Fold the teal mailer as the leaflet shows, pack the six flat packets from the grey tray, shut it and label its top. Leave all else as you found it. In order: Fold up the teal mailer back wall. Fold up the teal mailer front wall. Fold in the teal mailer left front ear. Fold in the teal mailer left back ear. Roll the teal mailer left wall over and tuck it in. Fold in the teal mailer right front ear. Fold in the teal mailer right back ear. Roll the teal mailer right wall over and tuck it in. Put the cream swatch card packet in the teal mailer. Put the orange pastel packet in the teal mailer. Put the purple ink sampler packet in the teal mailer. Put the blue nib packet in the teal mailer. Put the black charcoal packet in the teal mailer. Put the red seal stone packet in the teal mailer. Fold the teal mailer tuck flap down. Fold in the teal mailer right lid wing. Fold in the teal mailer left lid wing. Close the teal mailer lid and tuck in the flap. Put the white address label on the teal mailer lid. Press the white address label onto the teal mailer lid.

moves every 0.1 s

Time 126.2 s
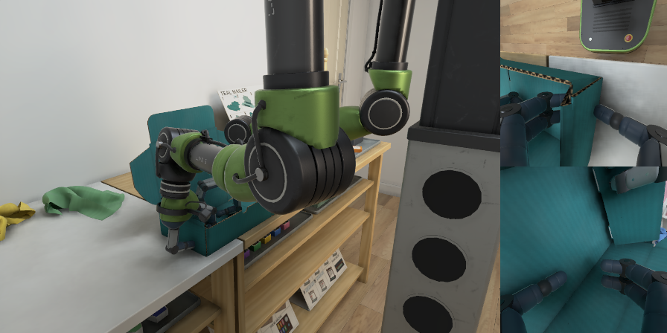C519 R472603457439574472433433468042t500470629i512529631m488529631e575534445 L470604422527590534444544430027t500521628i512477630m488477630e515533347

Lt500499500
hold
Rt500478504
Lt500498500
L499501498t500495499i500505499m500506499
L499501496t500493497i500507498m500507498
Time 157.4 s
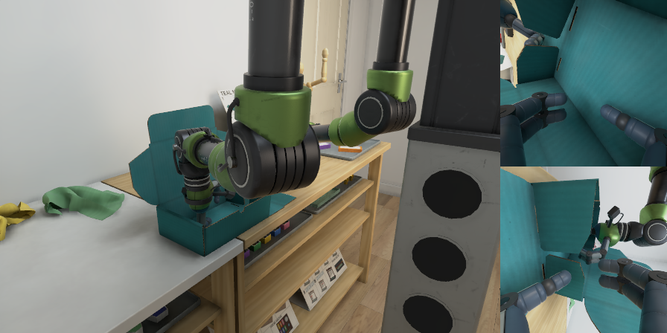C519 R494591477431517430503404473034t500475629i512527632m488527631e575534443 L473603457512574566486567427042t500530629i512471631m488471630e507534358

R514501515505500479500t500492502i500504500m500504500
R515502515506500480500
R517503517507500480500m500502501
R521506520509499481500
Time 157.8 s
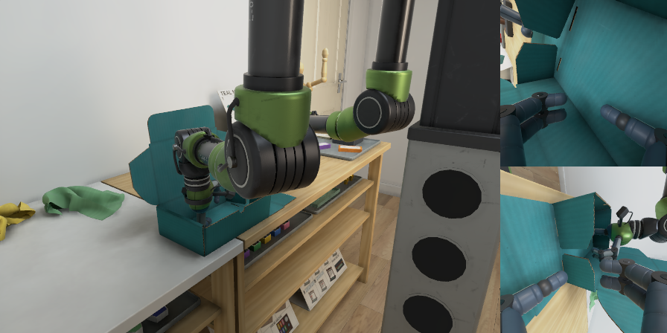C519 R500592482437537432481407468040t500471629i512528630m488528630e575534444 L473603457512574566486567427042t500530629i512471631m488471630e507534358

R525508523511499483500i500501500
R528510526513498484500
R530512528515498486500
R532513529516498486500
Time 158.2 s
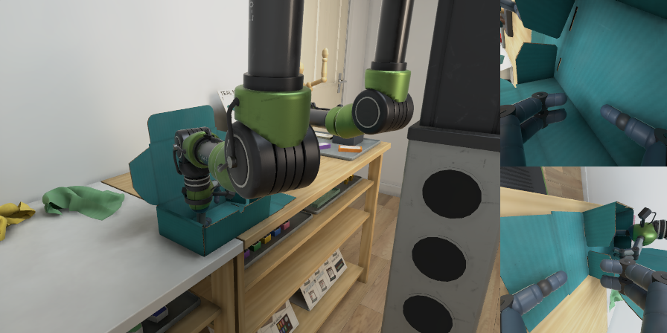C519 R510596492448559438462420454041t500471629i512529630m488528630e575534445 L473603457512574566486567427042t500530629i512471631m488471630e507534358

R530512528515498487500
R521509519511499491500
hold
Lt500521505
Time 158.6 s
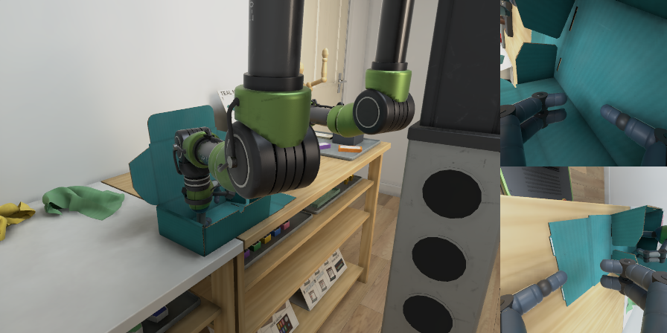C519 R519600499456573447454431443041t500471629i512529630m488528630e575534444 L473603457512574566486567427042t500530629i512471631m488471630e507534358

hold
hold
R499500500
hold
R499504501500499500500
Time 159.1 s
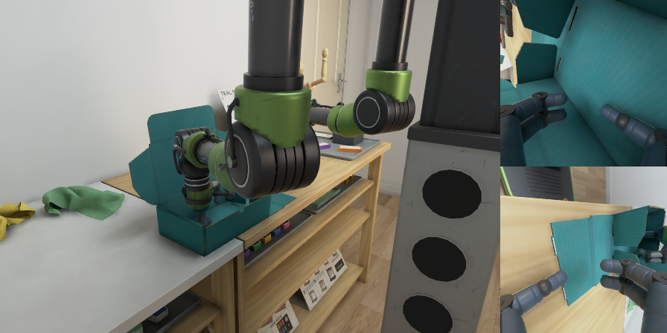C519 R519600499457573447454432443041t500471629i512529630m488528630e575534444 L473603457512574566486567427042t500530629i512471631m488471630e507534358

R499510503500498500500
R498512504
R498511502
R496508499
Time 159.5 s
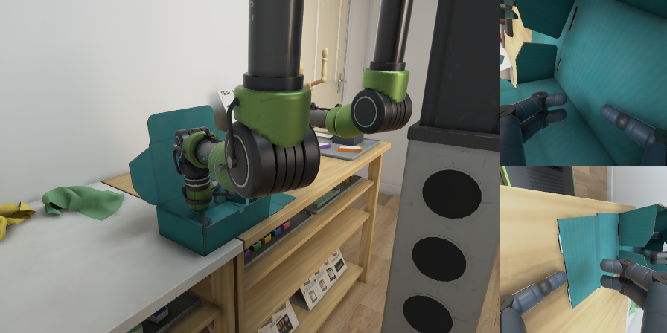C519 R519603500458573446455432442041t500471629i512529630m488528630e574534445 L473603457512574566486567427042t500530629i512471631m488471630e507534358

R495505495
R495502494
R495501493t500499501
R495498495501500499500t500498501
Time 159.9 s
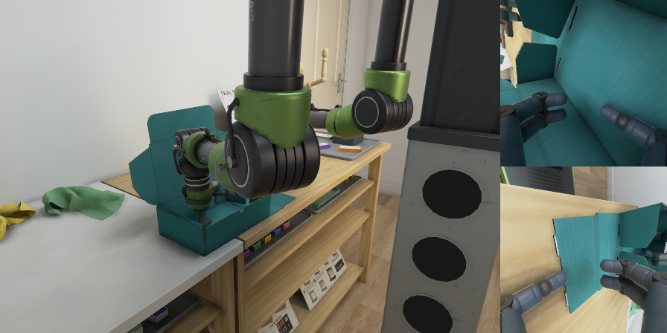C519 R518604499458573447455432442041t500471629i512529630m488528630e574534445 L473603457512574566486567427042t500530629i512471631m488471630e507534358

R496495496502500498500
R496491496504500496500
R496487496506499495500
R494484494508499493500t500502500 Lt500520505
